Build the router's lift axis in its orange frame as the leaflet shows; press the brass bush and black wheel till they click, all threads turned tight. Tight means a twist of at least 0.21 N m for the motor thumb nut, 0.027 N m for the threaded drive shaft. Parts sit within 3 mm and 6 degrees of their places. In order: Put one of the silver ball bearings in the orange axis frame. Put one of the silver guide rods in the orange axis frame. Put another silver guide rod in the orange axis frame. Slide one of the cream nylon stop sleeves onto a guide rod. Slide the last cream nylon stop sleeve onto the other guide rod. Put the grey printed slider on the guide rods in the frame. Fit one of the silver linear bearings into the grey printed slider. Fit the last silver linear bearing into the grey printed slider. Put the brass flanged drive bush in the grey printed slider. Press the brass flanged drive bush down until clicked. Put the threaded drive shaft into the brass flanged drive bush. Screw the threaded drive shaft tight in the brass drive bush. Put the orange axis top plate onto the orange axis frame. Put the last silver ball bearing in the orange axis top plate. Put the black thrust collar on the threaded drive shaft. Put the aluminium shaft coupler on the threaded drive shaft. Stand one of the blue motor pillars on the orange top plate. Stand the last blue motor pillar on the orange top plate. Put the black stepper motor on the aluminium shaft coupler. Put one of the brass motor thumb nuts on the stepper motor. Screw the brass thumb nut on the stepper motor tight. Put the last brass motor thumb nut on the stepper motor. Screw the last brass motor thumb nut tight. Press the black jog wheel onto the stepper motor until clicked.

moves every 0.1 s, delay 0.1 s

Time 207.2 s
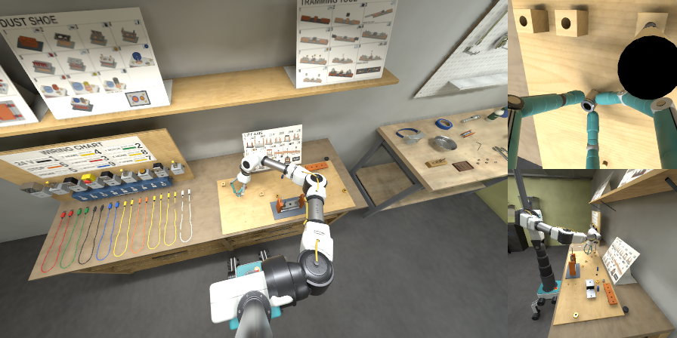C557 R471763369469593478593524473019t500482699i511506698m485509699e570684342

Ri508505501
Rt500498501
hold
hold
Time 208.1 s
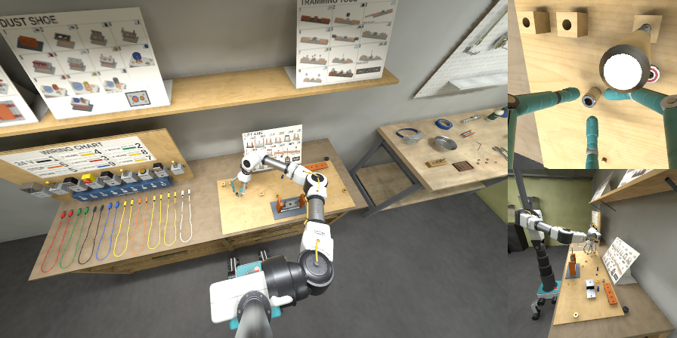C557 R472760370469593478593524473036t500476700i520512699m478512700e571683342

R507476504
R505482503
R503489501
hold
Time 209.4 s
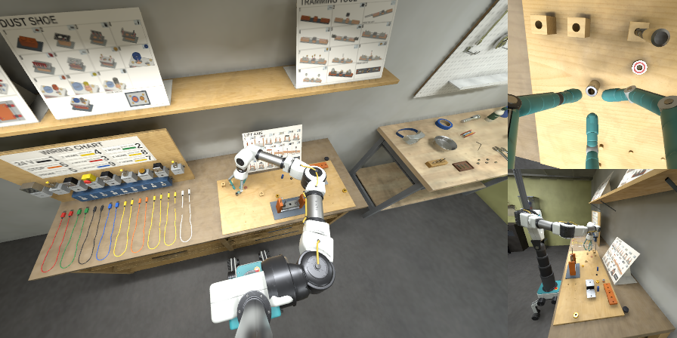C557 R471751370484598487596512476030t500478699i518511699m482510699e566674346

R495496496
hold
R499498499501500499500
hold
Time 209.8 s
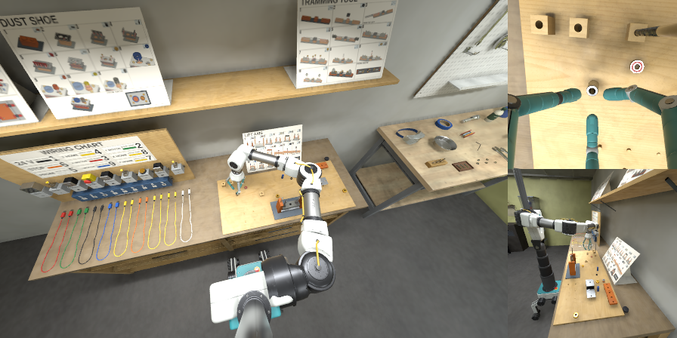C557 R471750370492599492597506477032t500478699i519511700m481511700e561670348

hold
hold
R499508498
R498518497
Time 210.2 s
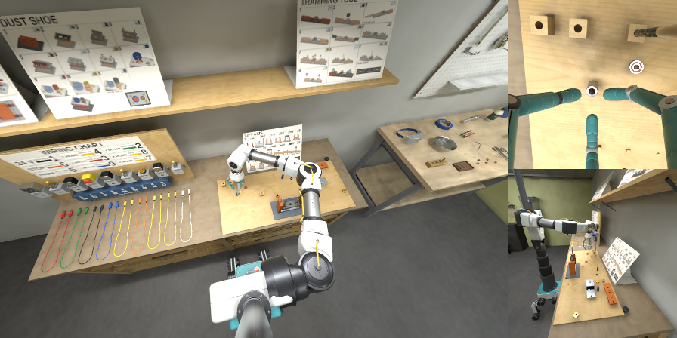C557 R471750370492599493597506477032t500478699i519511700m481511700e560669348

R497527496
R496529496
R497525496
R498520496
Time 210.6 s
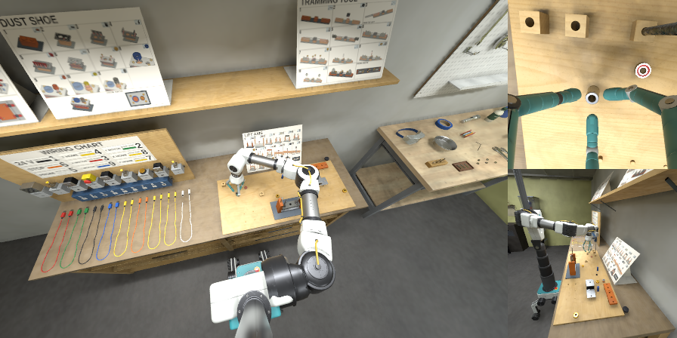C557 R470759369493599492597505477032t500478699i519511700m481511700e559673347

R498511498
hold
R499501499
hold
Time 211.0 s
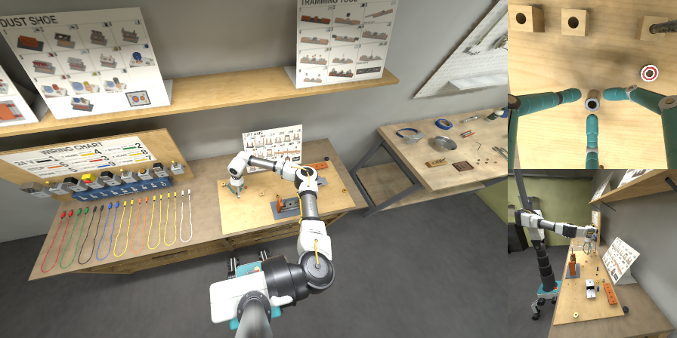C557 R470763369493599493597506477032t500478699i519511700m481511700e559676347

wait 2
Rt500505500i496497500m504498500
hold
Rt500505500i496497500m504498500
Rt500505500i495498500m504498500
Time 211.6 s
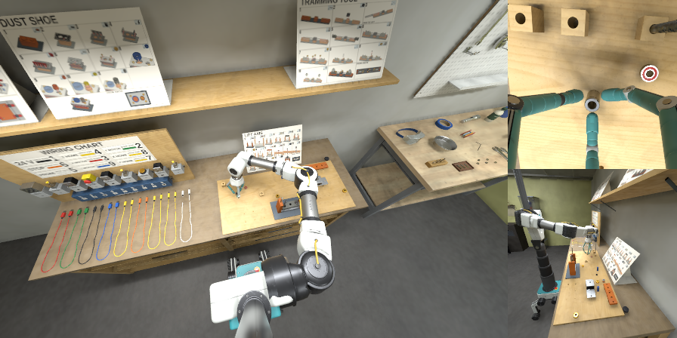C557 R470763369492599493597506477024t500482699i516509700m484509700e559676347

Rt500502499i497499499m503498499
Rt500506498i491495497m509495497
Rt500511496i486492494m515491494
Rt500514495i483490493m517490493
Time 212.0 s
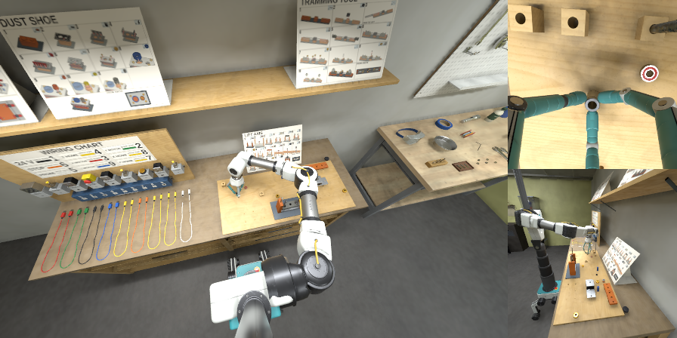C557 R470763369492599493597506477016t500486699i512507699m488507699e559676347

R500492499t500513496
R501481498
R510468498500502500500t500511497
R526457496500505499500
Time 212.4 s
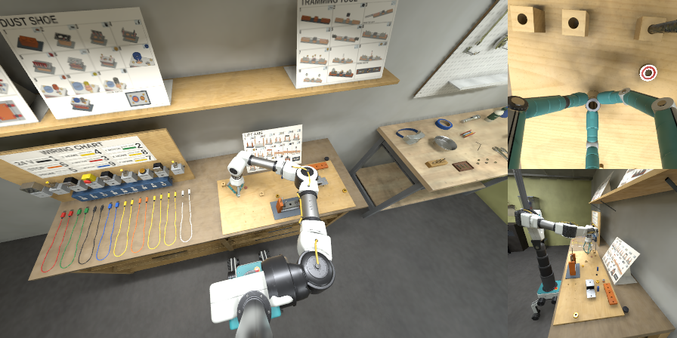C557 R470761369492599493597506477013t500488698i511507699m489506699e559675347

R545453495500509499500
R560455492499511500500e560476486
R569459491499513500500e568477479
R572462491499514500500
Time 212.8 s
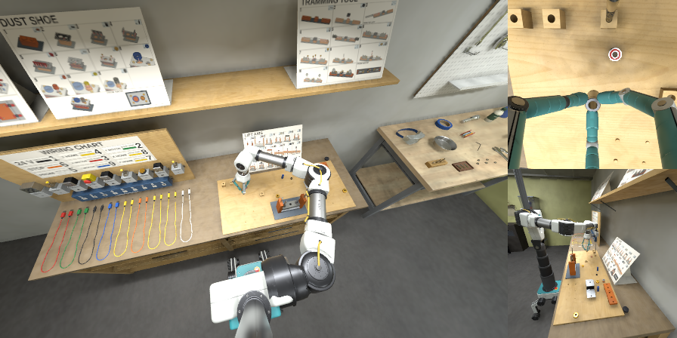C557 R482747368492599494595506469013t500487698i511506699m489506699e573668345

R573463490499514499500
R572463490500514499500
R572462490499514499500
R572461489500514499500
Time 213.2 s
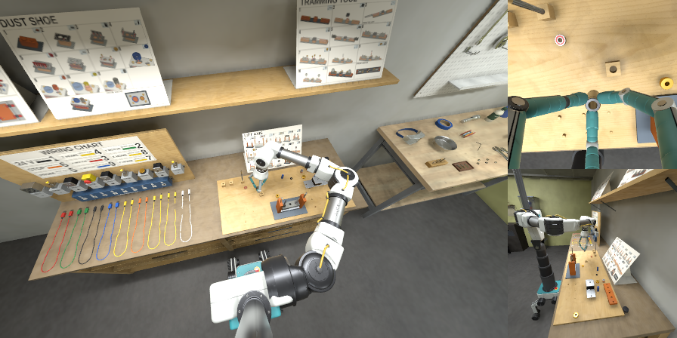C557 R506735365491599495589506454013t500487698i511507699m489506699e595661335

R570461484499514499500i483491493m516492494
R567460476499514499500
R556461464499516500500
R542464449499517499500
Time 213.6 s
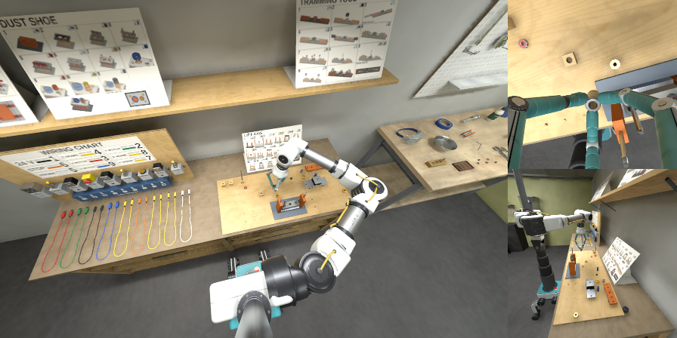C557 R530722361490599496580506440013t500488698i511507699m489507699e614657320

R527481446499516499500
R515506454499511499500
R507523469
R502528483
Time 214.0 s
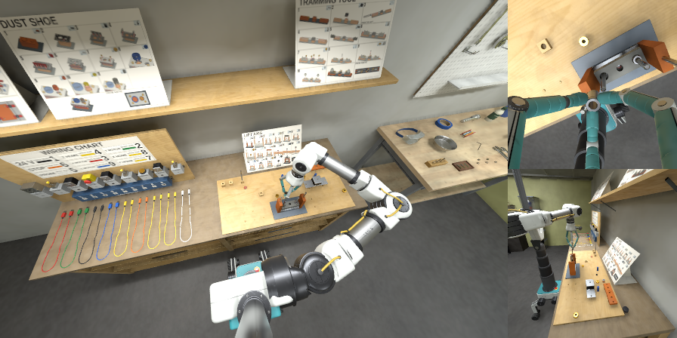C557 R542715346490599498568506427013t500488698i511507699m489507699e625656305

R500521493
hold
hold
hold
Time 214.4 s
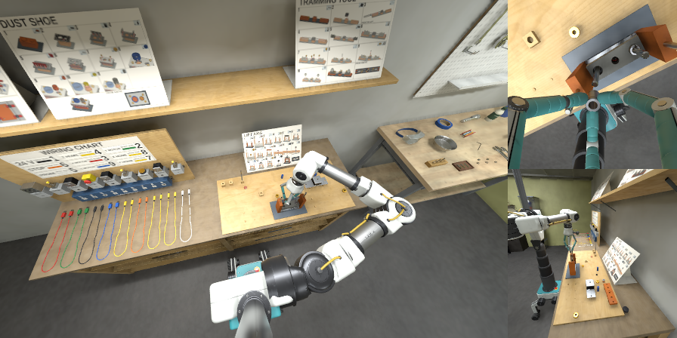C557 R543723342490599497567505426013t500488698i511507699m489507699e627658302

hold
R500501502501500498500
R501502506502500497500t500511496m517492493e499497503
R501502507502500496500
R500502506
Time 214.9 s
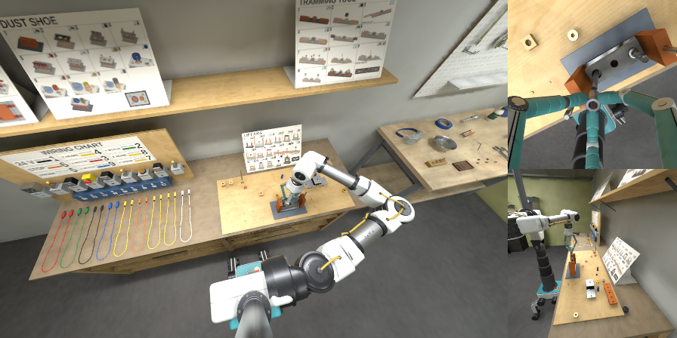C557 R543723343492600498567504426013t500488698i511507699m489507699e627657302

R500503502501500498500
R499505500
R499506499
R499506498
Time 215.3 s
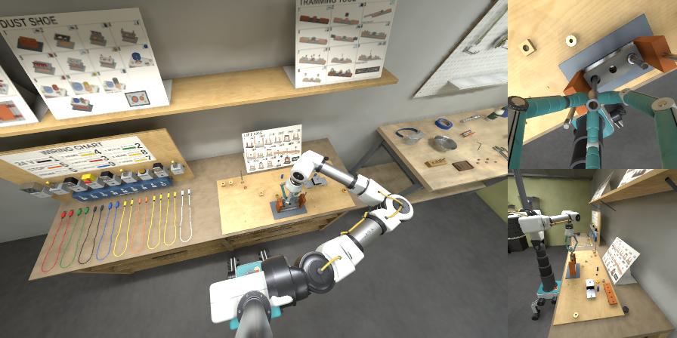C557 R544725345494600499567503426013t500488698i511507699m489507699e626657304

R499504498
hold
R499500499
hold
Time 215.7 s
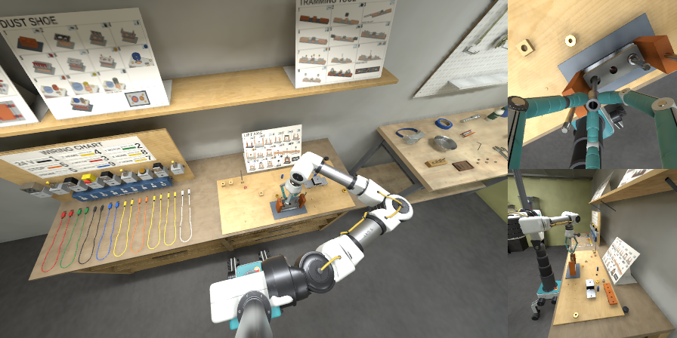C557 R544727345494600499567504426013t500488698i511507699m489507699e626657304

hold
R499509498
R499520498
R499533498
R499540499
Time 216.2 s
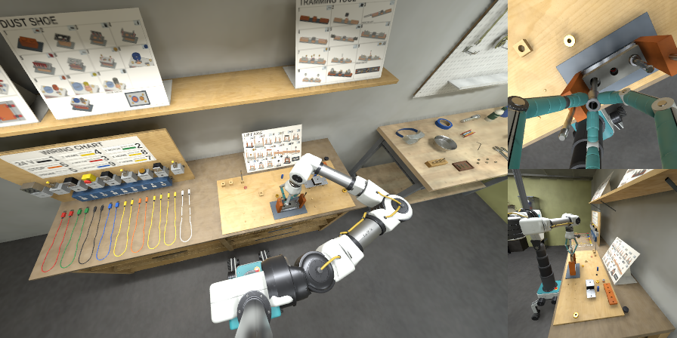C557 R544731345494600499567503426013t500488698i511507699m489507699e626658304

R499539498
R499533498
R499525498
R499519499
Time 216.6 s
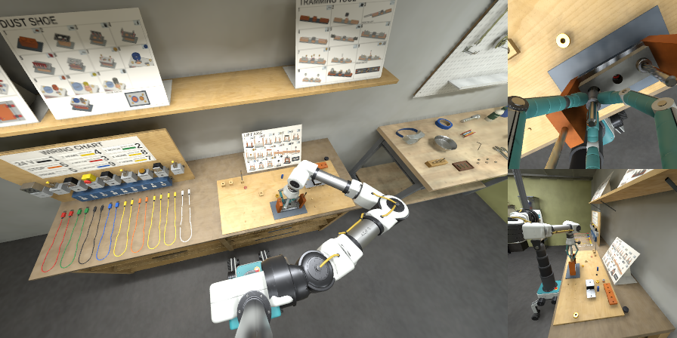C557 R544744344494600499567503426013t500488698i511507699m489507699e626661304

R499515499
R499513499
hold
hold
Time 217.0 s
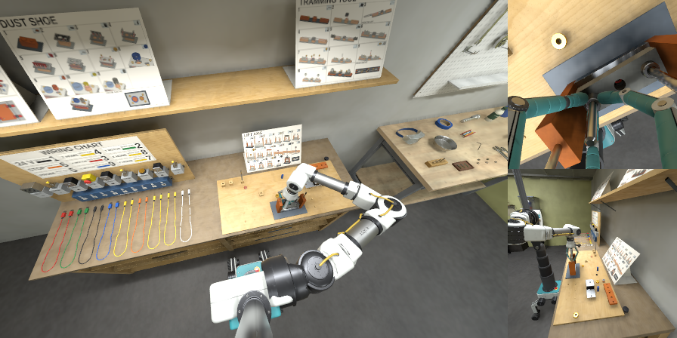C557 R544749345494600499567503426013t500488698i511507699m489507699e625663304

R499500498
hold
Ri482491493m517492494
hold
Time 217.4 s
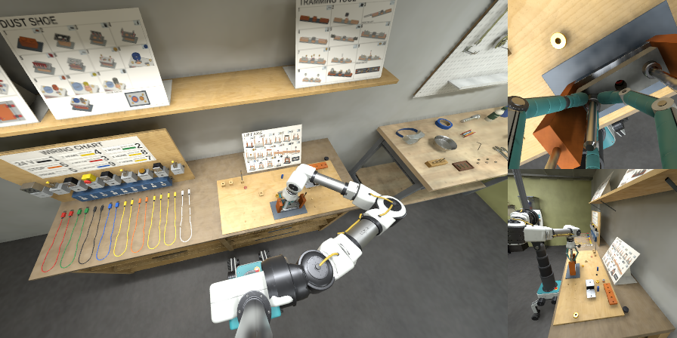C557 R544750344494600499567504426013t500488698i511507699m489507699e625663304

Rt500505498i491496497m509496497
Rt500499500i500499500m500499500
R499498499i501500500m499500500
Rt500499500i501501500m499501500
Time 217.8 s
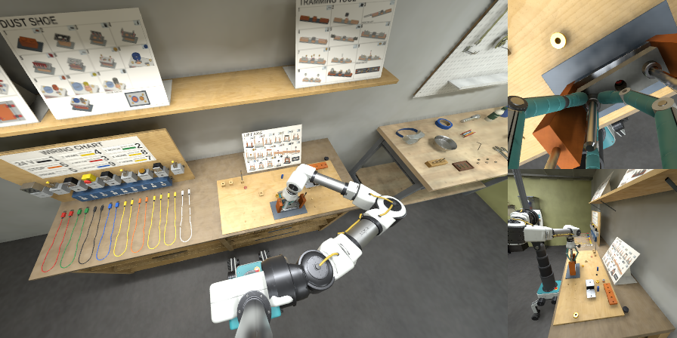C557 R544750344494600499567504426016t500486698i512507699m488507699e625663304

Rt500498500i501501500m499501500
Rt500497500i502501500m498501500
Rt500498500
Rt500498501i502501500m498501500
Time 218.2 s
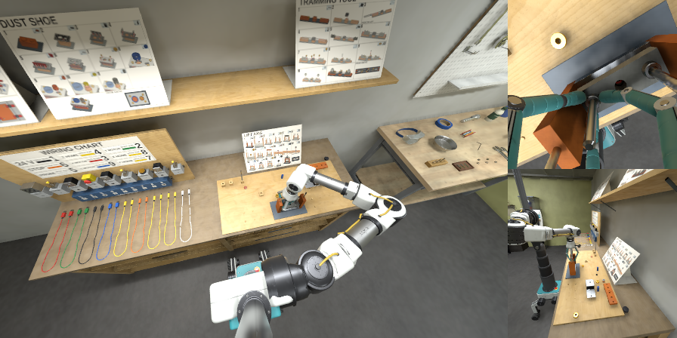C557 R544750344494600499567504426021t500483698i515509699m486509699e625663304

Rt500498501i502501500m498501500
Rt500498501
R499493499
R499482499t500499500m499500500
R499466499t500499500i501500500e505489494
R499450499e505484494
